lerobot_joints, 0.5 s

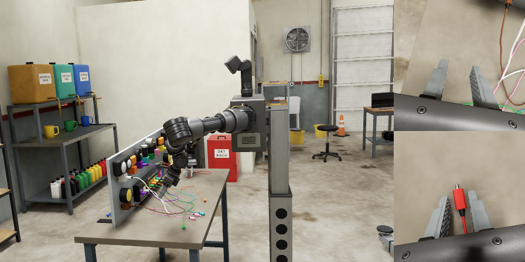R joints 64 43 -128 32 -26 67 -164, 496 -506 819, -4 60 -80, 100 6 0, 27. L joints 94 51 -123 129 -53 -45 -22, 479 317 983, 50 0 -87, 0 -100 0, 33. Torso joints 856. Base. Camera 25 1906 1584, 16 -97 -17, -99 -15 -5
{"right_j1.pos": 63.7, "right_j2.pos": 43.5, "right_j3.pos": -128.3, "right_j4.pos": 31.6, "right_j5.pos": -25.7, "right_j6.pos": 67.0, "right_j7.pos": -164.0, "right_grip.pos": 24, "left_j1.pos": 93.6, "left_j2.pos": 50.9, "left_j3.pos": -122.6, "left_j4.pos": 128.8, "left_j5.pos": -53.4, "left_j6.pos": -44.8, "left_j7.pos": -22.2, "left_grip.pos": 30, "t1.pos": 856.3, "forward.pos": 0.0, "left.pos": 0.0, "turn_left.pos": 0.0}

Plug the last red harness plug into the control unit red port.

{"right_j1.pos": 63.8, "right_j2.pos": 43.6, "right_j3.pos": -128.6, "right_j4.pos": 32.3, "right_j5.pos": -24.9, "right_j6.pos": 66.7, "right_j7.pos": -163.2, "right_grip.pos": 6, "left_j1.pos": 93.7, "left_j2.pos": 50.9, "left_j3.pos": -122.6, "left_j4.pos": 128.9, "left_j5.pos": -53.5, "left_j6.pos": -44.8, "left_j7.pos": -22.0, "left_grip.pos": 30, "t1.pos": 855.9, "forward.pos": 0.0, "left.pos": 0.0, "turn_left.pos": 0.0}
